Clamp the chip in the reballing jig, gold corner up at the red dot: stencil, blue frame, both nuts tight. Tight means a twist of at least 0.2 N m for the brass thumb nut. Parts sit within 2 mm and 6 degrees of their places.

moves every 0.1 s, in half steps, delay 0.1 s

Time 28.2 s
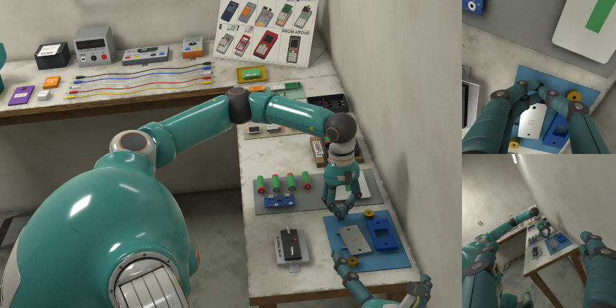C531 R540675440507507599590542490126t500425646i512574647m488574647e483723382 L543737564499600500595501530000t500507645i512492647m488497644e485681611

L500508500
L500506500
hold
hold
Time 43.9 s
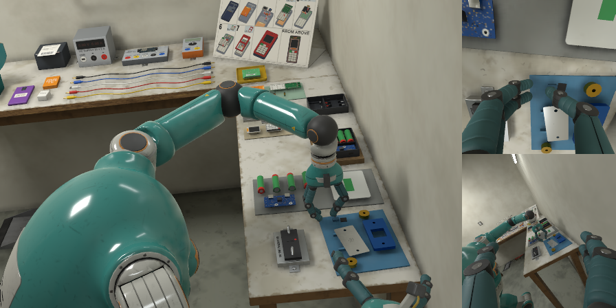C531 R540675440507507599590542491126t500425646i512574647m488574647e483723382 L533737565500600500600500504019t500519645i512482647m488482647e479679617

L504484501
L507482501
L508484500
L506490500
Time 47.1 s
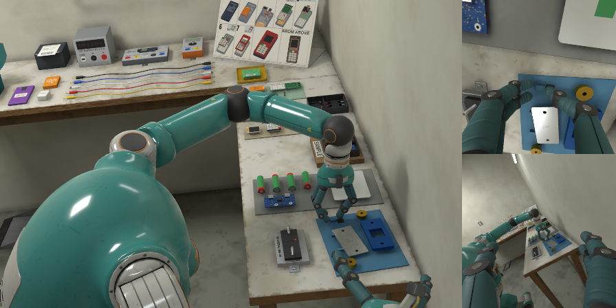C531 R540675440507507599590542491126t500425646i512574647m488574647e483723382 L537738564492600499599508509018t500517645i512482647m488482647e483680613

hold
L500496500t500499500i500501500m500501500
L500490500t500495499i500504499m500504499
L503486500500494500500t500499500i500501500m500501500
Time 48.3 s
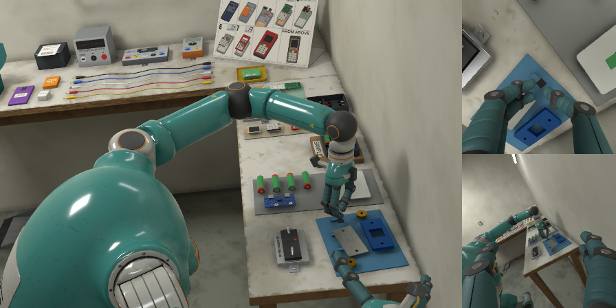C531 R541675440507507599590542490126t500425646i512574647m488574647e483723382 L542735563496600500555502583009t500514644i512487646m488488646e485677610

L500504500504414496500t500494498i500503499m500504499
L500502500500430497500t500493498i500504499
L500500500500450497500i500504499m500504499
L500500500501472499500t500505503i500498502m500496502
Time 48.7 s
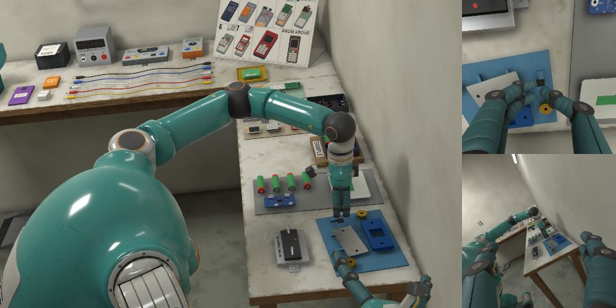C531 R540675440507507599590542491126t500425646i512574647m488574647e483723382 L542735563499600501502499600001t500508643i512490645m488491645e484677611

L500500500500490500500t500507503
hold
Li500498500
hold
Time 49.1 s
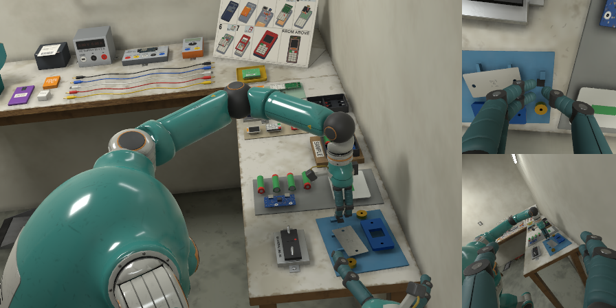C531 R540675440507507599590542491126t500425646i512574647m488574647e483723382 L542735563500600501493499600009t500514645i512487647m488487647e484677611

L500504500
L500508500500502500500
L500514500
L500518500
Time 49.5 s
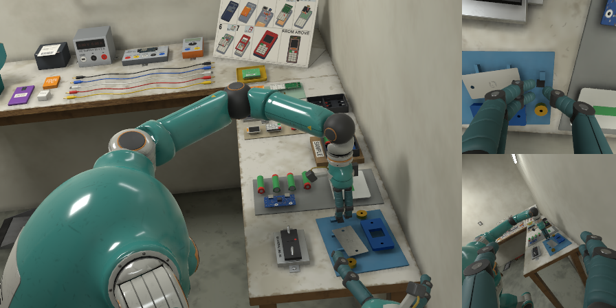C531 R540675440507507599590542490126t500425646i512574647m488574647e483723382 L542736563500600501494499600010t500514645i512487646m488487647e484677611

L500520500
L500520500
L500516500
L500510500
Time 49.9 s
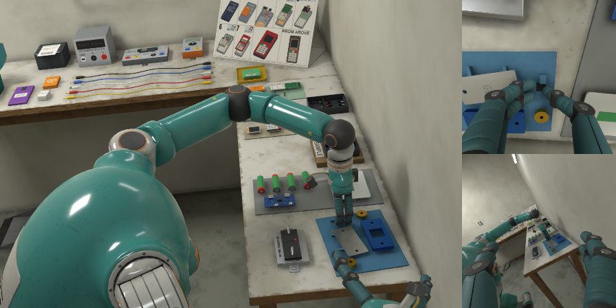C531 R540675440507507599590542490126t500425646i512574647m488574647e483723382 L542740563500600501494499600010t500514645i512487646m488487647e484680611

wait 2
Lt500496500i500504500m500504500
Lm500505500
Lt500495500i500505500
L500508500t500494500i500505500m500506500
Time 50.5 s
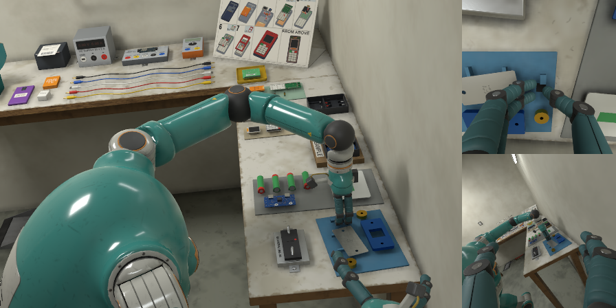C531 R540675440507507599590542491126t500425646i512574647m488574647e483723382 L542740563500600501494499600006t500513646i512490646m488489647e484680611

L500508500i500505500m500505500
Lt500494500i500505500m500504500
Lt500498499i500501500m500501500
Lt500494497i500503498m500502498
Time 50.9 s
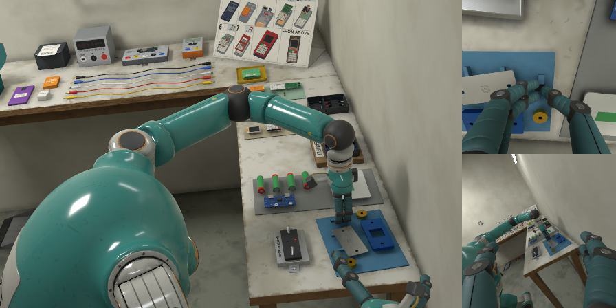C531 R540675440507507599590542491126t500425646i512574647m488574647e483723382 L542740564500600501494499600001t500511647i512492647m488495647e484679611

Lt500493496i500504497m500503498
hold
Lt500494498i500505498m500503499
Lt500493497i500506498
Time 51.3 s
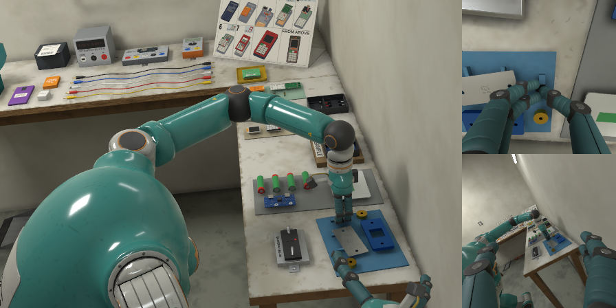C531 R540675440507507599590542491126t500425646i512574647m488574647e483723382 L542741563500600501494499600000t500509645i512493646m488498645e484680611

Lt500492497m500503499
Lt500491497i500507498m500503499
hold
L500504500
L501502499
L500498497
L499492499
L500486500
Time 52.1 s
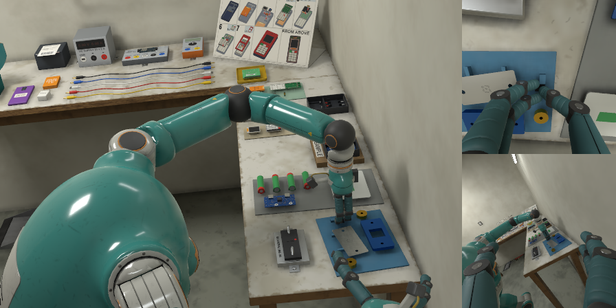C531 R540675440507507599590542490126t500425646i512574647m488574647e483723382 L542740563500600501494499600000t500508645i512492647m488499645e484679611

L501484501
L500490500
hold
L500500500
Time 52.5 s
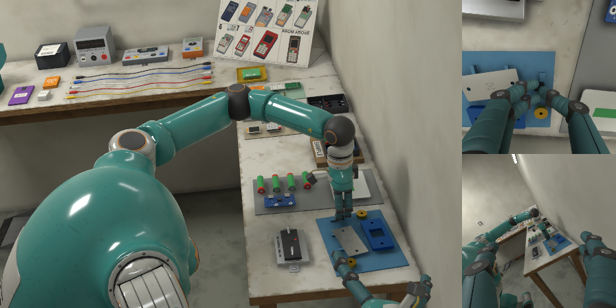C531 R540675440507507599590542490126t500425646i512574647m488574647e483723382 L542738563500600501494499600000t500507645i512492647m488499645e484678611

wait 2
L500496500
L500490500
L500484500
L501482496
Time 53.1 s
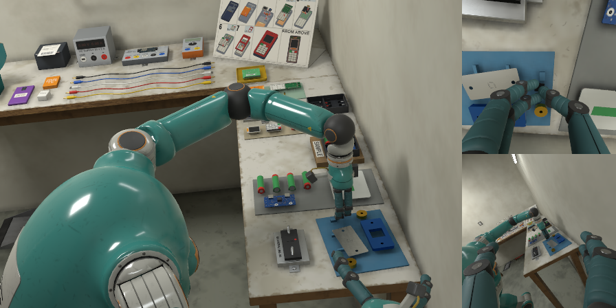C531 R540675440507507599590542491126t500425646i512574647m488574647e483723382 L542736563500600501494499600000t500507645i512492647m488499645e484677611

L509484484500498500500
L517490469500496500500
L529496450500496500500
L538500434500494500500
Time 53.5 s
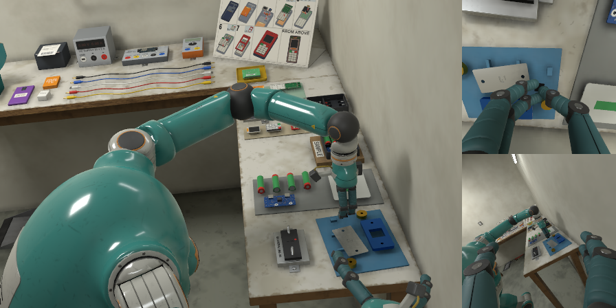C531 R540675440507507599590542490126t500425646i512574647m488574647e483723382 L545733558500600501492499600000t500507645i512492647m488499645e487677608

L541500424500494500500
L541500421499494499500
L540502426499494499500
L536502436500494500500
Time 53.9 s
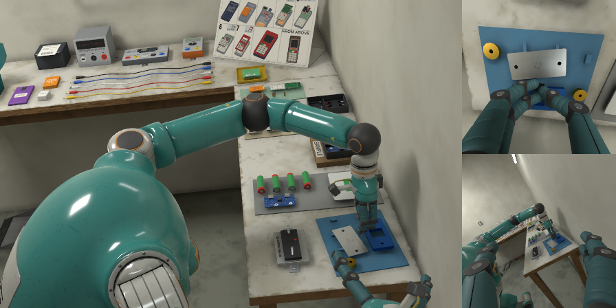C531 R540675440507507599590542490126t500425646i512574647m488574647e483723382 L555733540500600500487500599000t500507645i512492647m488499645e497677589

L526502453500496500500
L515500471499496499500
L506502487
hold
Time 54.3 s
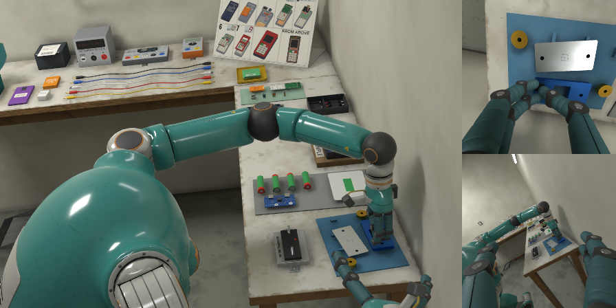C531 R540675440507507599590542490126t500425646i512574647m488574647e483723382 L559734533499600500484500599000t500507645i512492647m488499645e500678580

hold
hold
L499502501501500499500
L499506501
L499510501
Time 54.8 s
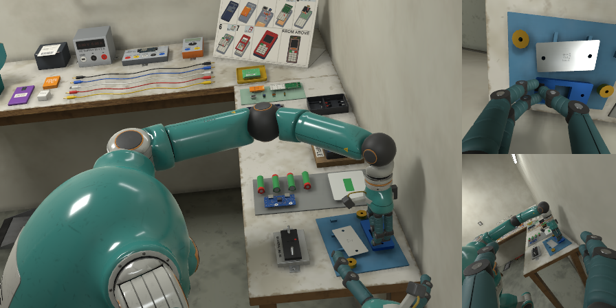C531 R540675440507507599590542490126t500425646i512574647m488574647e483723382 L558734533500600500484500599000t500507645i512492647m488499645e500678581

L500512500500498500500
L500510500
L500508500
hold
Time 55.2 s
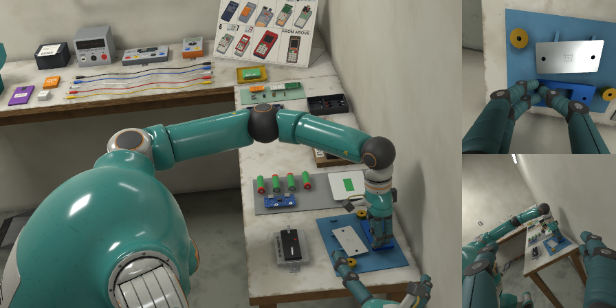C531 R540675440507507599590542491126t500425646i512574647m488574647e483723382 L558736533500600500484500599000t500507645i512492647m488499645e500679581

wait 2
Lt500494497i500507497m500501499
Lt500500499i500502498m500495501
Lt500506500i500496499m500489501
Lt500508500i500494499m500488501
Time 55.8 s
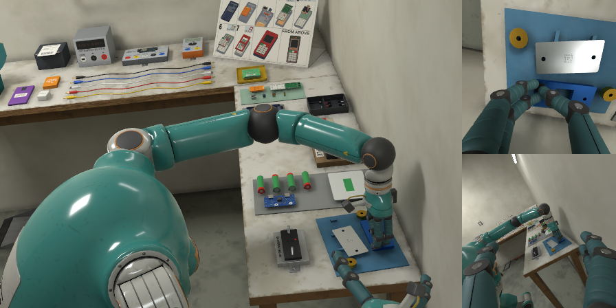C531 R540675440507507599590542491126t500425646i512574647m488574647e483723382 L558737533500600500484500599000t500508645i512492647m488496645e500679581

Lt500508501i500493500m500491501
Lm500495501
Lt500502500i500498500
hold
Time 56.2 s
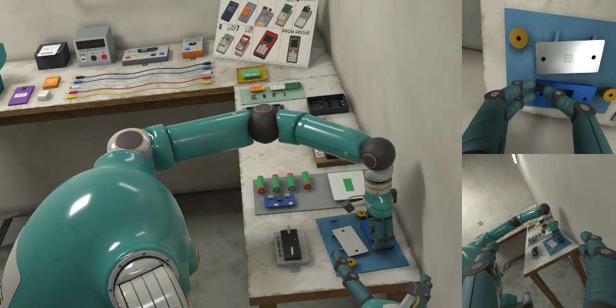C531 R540675440507507599590542491126t500425646i512574647m488574647e483723382 L558737533500600500484500599012t500516645i512486646m488487646e500679581

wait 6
L500498500t500509500i500491500m500491500
L500494500t500517500i500483500m500482500
L500490500t500524500i500475500m500475500
L501488501t500527500i500472500m500472500
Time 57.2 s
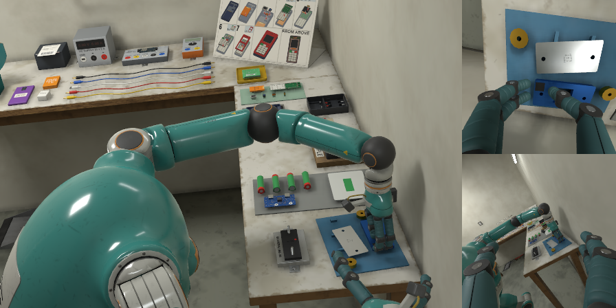C531 R540675440507507599590542491126t500425646i512574647m488574647e483723382 L558735533500600500484500599042t500531645i512472647m488472647e500678581

L500488503t500521500i500477500m500478500
L500492506i500486500
L500496508t500506500
L499500513501502501500
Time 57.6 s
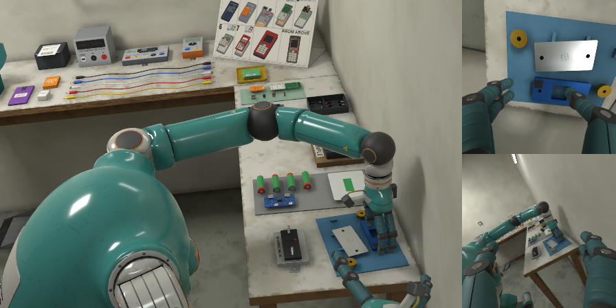C531 R540675440507507599590542491126t500425646i512574647m488574647e483723382 L559734534500600500484500599083t500551646i512450647m488451647e500677582

L499500516
L501502517
L501500520500502500500
L501500520503502500500
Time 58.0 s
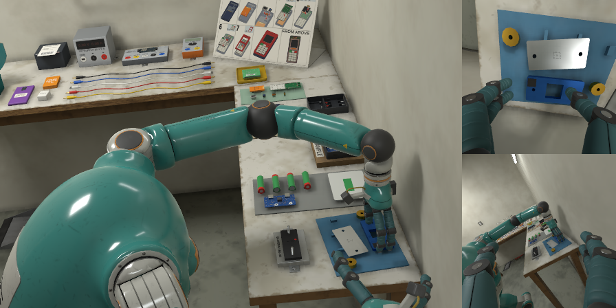C531 R540675440507507599590542491126t500425646i512574647m488574647e483723382 L559734537500600501485499599085t500552646i512450647m488450647e499677583

L500500518
L501500517
L501500520500502500500
L501500520
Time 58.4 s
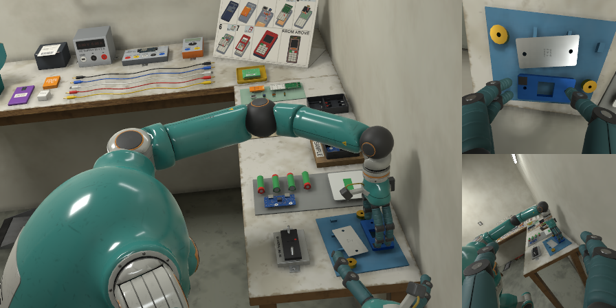C531 R540675440507507599590542491126t500425646i512574647m488574647e483723382 L559734541500600502486498599085t500552646i512450647m488450647e499677585

L501500517501502501500
L501500517
L501500520
L501500520501502499500
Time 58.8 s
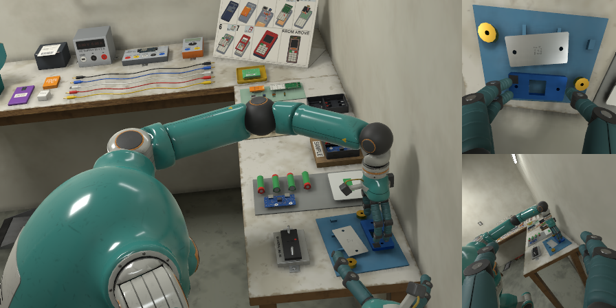C531 R540675440507507599590542491126t500425646i512574647m488574647e483723382 L559734546499600503487497599085t500552646i512450647m488450647e498677588

L501500517
L501500514501502501500
L501500514
L501500511
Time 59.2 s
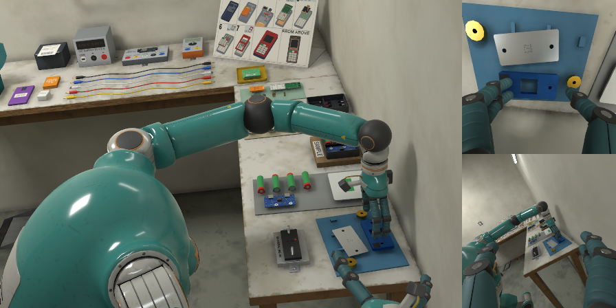C531 R540675440507507599590542491126t500425646i512574647m488574647e483723382 L559734550499600503488496599085t500552646i512450647m488450647e497677590

L500500508
hold
hold
hold
L501504499501500499500
